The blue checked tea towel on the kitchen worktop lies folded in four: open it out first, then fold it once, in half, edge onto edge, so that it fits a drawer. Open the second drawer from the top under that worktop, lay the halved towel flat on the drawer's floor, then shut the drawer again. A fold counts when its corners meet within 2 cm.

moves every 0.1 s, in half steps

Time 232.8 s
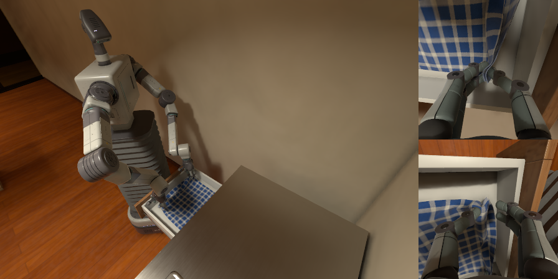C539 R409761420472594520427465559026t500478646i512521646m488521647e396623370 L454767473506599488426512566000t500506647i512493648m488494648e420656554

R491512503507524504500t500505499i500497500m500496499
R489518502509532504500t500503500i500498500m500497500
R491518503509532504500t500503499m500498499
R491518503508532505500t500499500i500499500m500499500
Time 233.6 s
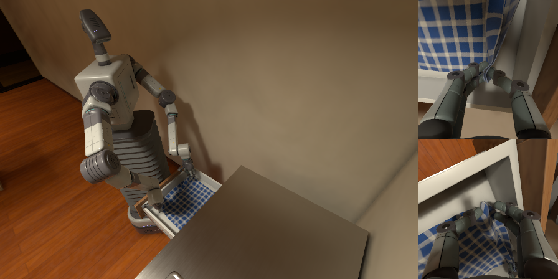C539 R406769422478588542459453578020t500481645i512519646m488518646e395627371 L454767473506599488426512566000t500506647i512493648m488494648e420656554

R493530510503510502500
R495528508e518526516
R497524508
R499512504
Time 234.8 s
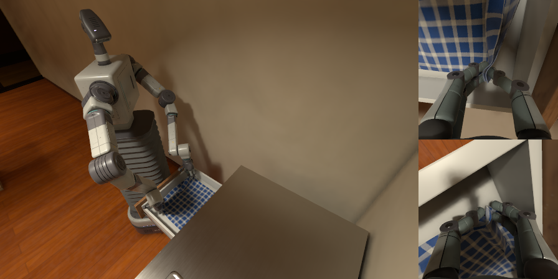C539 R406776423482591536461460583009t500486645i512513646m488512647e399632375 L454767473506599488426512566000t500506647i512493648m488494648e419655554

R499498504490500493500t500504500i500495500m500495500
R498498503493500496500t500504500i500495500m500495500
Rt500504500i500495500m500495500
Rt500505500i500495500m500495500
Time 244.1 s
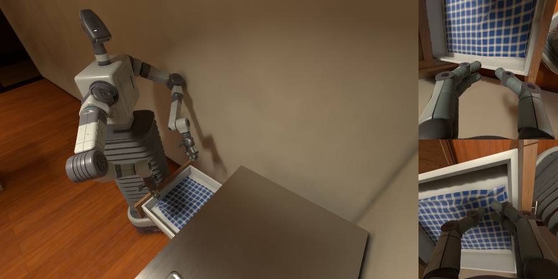C539 R408751424508599492434511574007t500487645i512512647m488512647e387622368 L461728480518588456430543557024t500521646i512480647m488480646e431643593

R504550498529508526500t500505500i500495500m500495500
R504556498527510525500t500505500i500495500m500495500
R502562497528512523500t500505500i500495500m500495500
R501566496526512519500t500502499i500498499m500498499
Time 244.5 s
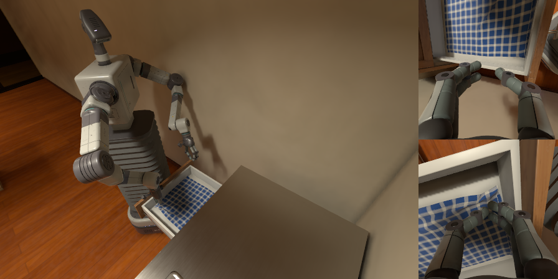C539 R409764424491599512440485578000t500493645i512506647m488506647e391624369 L461728480518588456430543557024t500521646i512480647m488480646e431643593

R496566495521512516500t500506498i500495498m500495498
R492556495511508509500t500509496i500493497m500493497
R490542493t500510496i500492497m500492497
R489532495t500503499i500498499m500498499
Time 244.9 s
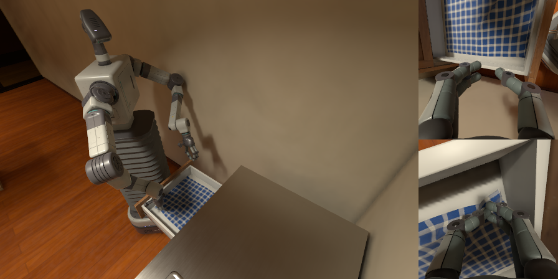C539 R407775422486597520445476580000t500496644i512504646m488504646e396631373 L461728480518588456430543557024t500521646i512480647m488480646e431643593

R491522496500500500500t500505498i500496499m500496499
R491512496t500508496i500493497m500493497
R490504493
R490498493
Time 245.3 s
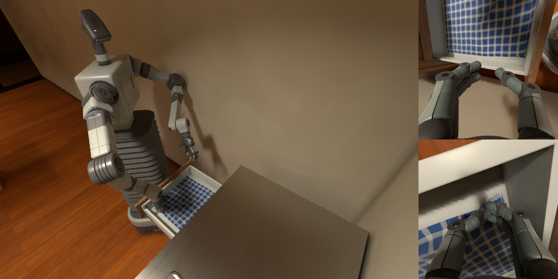C539 R406778421486597520444475579000t500497644i512503646m488503646e397633374 L461728480518588456430543557024t500521646i512480647m488480646e431643593

R492496495t500508496
R491496496
R491498496
hold
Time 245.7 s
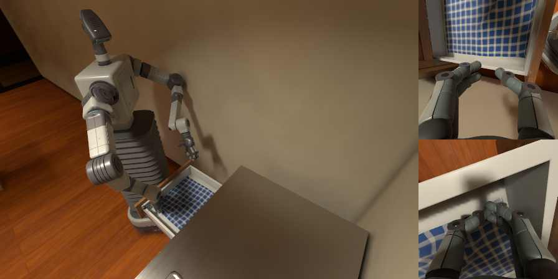C539 R404778420486597520445476580000t500497644i512503646m488503646e396633374 L461728480518588456430543557024t500521646i512480647m488480646e431643593

hold
hold
R499478502
R499460502
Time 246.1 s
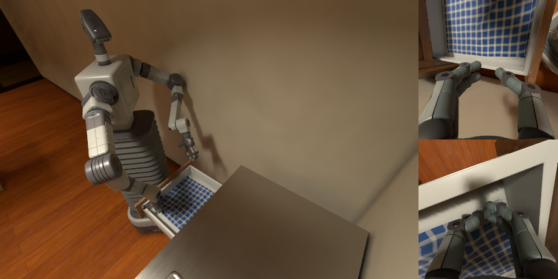C539 R404776420486597520445476580000t500497644i512503646m488503646e395632373 L461728480518588456430543557024t500521646i512480647m488480646e431643593

R499442504495496497500
R497434508489494491500
R497428515481490485500
R498426518477488480500
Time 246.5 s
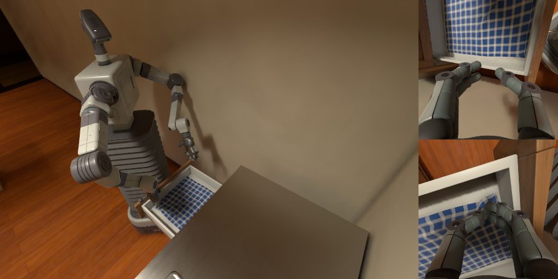C539 R404762422492599510439487578000t500497644i512503646m488503646e389624369 L461728480518588456430543557024t500521646i512480647m488480646e431643593

R500426522475486479500
R499426521475486479500
R499426521475486476500
R500428519477488477500t500502499i500498499m500498499
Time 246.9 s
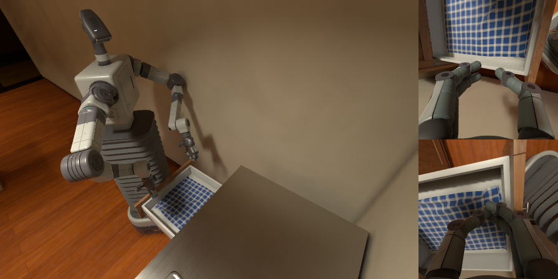C539 R405747425508599492431511572000t500497644i512503646m488503646e384620367 L461728480518588456430543557024t500521646i512480647m488480646e431643593

R500456512484492487500t500501500i500499500m500499500
R498482506493496496500
hold
hold
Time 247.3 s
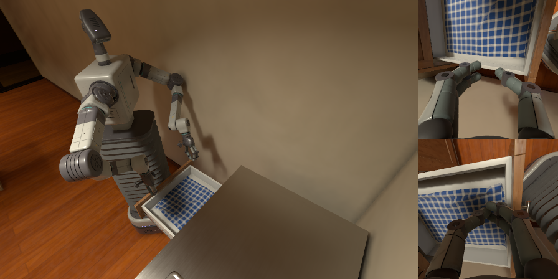C539 R405744426512599488430517569000t500496645i512504646m488504646e384619366 L461728480518588456430543557024t500521646i512480647m488480646e431643593

Rt500501499
hold
hold
Rt500502499
Rt500503499
hold
hold
Rt500502499
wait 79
R474498529494496494500
R451498556490492489500e527552520
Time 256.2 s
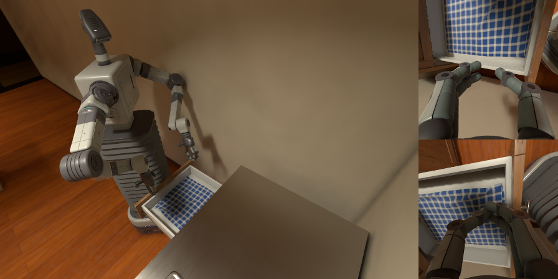C539 R404744427513598487430519569000t500495645i512504646m488504646e384621367 L461728480518588456430543557024t500521646i512480647m488480646e431643593

R439502575487490487500
R446508572487490487500
R452524566489494488500
R459540562492498490500
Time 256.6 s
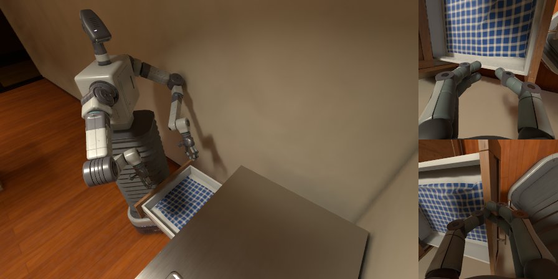C539 R393746442523595480428530562000t500495645i512504646m488504646e391638375 L461728480518588456430543557024t500521646i512480647m488480646e431643593

R473558545494500494500
R486566525
R495560508
R499546502
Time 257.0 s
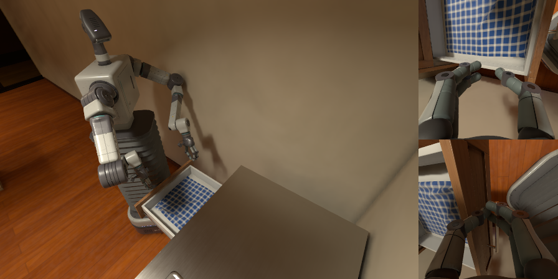C539 R389759448525594478429534562000t500495645i512504646m488504646e393652384 L461728480518588456430543557024t500521646i512480647m488480646e431643593

R500524500501500498500
R499508502
hold
hold
hold
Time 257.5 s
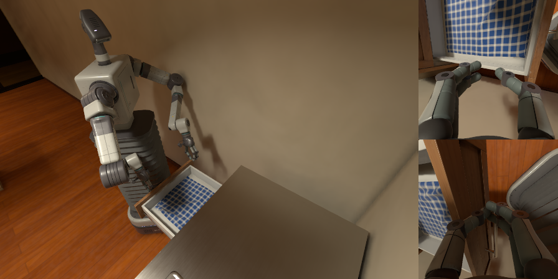C539 R390763448526594478429534562000t500495645i512504646m488504646e393653385 L461728480518588456430543557024t500521646i512480647m488480646e431643593

hold
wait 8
R511498490497500498500
R523498479495500497500
R538498468494500494500
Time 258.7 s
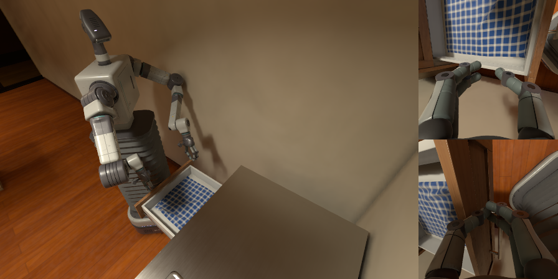C539 R392763445527593476429536561000t500496645i512504646m488504646e393652385 L461728480518588456430543557024t500521646i512480647m488480646e431643593

R546498459492500490500e510480488
R563500443490500486500
R571502439489500488500
R572500437489500488500
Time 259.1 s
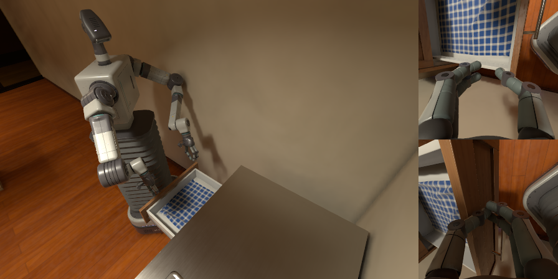C539 R405763435535589470433546558000t500497644i512505647m488505647e395648382 L461728480518588456430543557024t500521646i512480647m488480646e431643593

R572500437489500488500
R569500438489500488500
R569498438490500486500
R569498438490500486500
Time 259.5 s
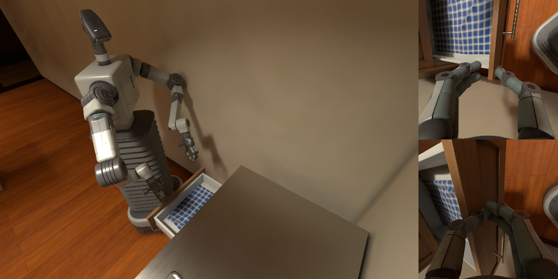C539 R419763422542583464437556554000t500497644i512505647m488505647e395644380 L461728480518588456430543557024t500521646i512480647m488480646e431643593

R572498437489500488500e512484496
R573498436490502489500
R572498437492502490500
R572498437492500490500
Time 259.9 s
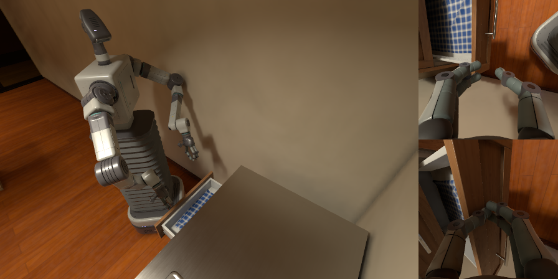C539 R433763410548577458442564551000t500497644i512505647m488505647e397642379 L461728480518588456430543557024t500521646i512480647m488480646e431642593

R569496438493500493500t500504499i500495498m500495498
R569496438493500493500t500512493i500488494m500488494
R570496436493500493500t500517490i500484492m500483492
R570496436494500491500t500514492i500485493m500485493
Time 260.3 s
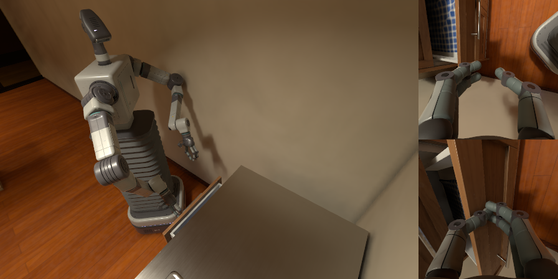C539 R447763398552573455445569547000t500500643i512503646m488503646e398639378 L461728480518588456430543557024t500521646i512480647m488480646e431643593

R570496436494500491500t500511493i500488494m500488494
R570496436493500493500t500508495i500490495m500490495e517496504
R570496436493500493500t500514491i500485492m500485492e519498508
R569494438493502493500t500510494i500488494m500488494
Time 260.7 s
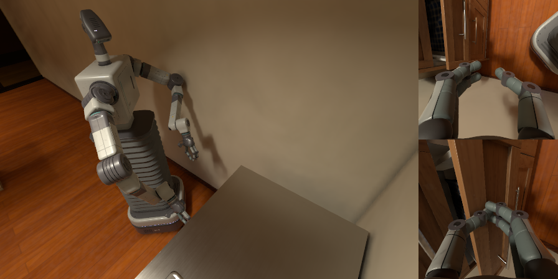C539 R461763385556568452448573544000t500500642i512503646m488503646e401639379 L461728480518588456430543557024t500521646i512480647m488480646e431643593

R569494438494502491500t500513493i500486493m500486493
R563494443494500491500t500509495i500490495m500489495
R554494454494500494500t500505498i500493497m500493497
R540496464496500495500t500501500i500496499m500496499
